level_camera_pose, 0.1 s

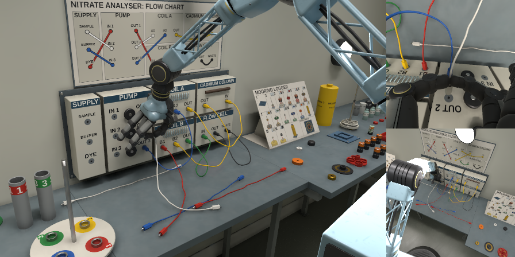R -137 468 1092, -19 95 24, -77 0 -64, 0, tips 0 -13 158, 30 115 164, 0 8 161, -30 115 165. Base. Camera 652, 1 37 93, 100 -3 0
R466617523481595524423500436000t500500500i500500500m500500500r500500500 B500500500

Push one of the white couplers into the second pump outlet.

R465617523482596522423500436000t500504498m500494497
